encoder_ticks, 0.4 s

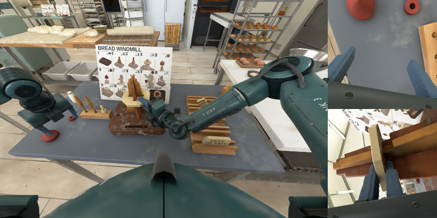R joints 94 16 -127 116 -33 -64 39, 460 94 133, 70 71 0, 0 0 -100, 12. L joints 96 84 -96 124 76 -92 -80, 372 403 96, 13 22 -97, 86 -51 1, 86. Torso joints 380. Base. Head 0 46. Camera 110 0 449, 69 0 -72, 0 -100 0
3123,2226,598,3373,1675,1322,2487,12,3143,3005,954,3462,2911,1003,1132,86,380,0,0,2048,2048,2571

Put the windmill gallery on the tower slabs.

3089,2231,606,3356,1650,1329,2478,0,3141,3005,951,3462,2908,1007,1133,86,382,0,0,2048,2047,2570
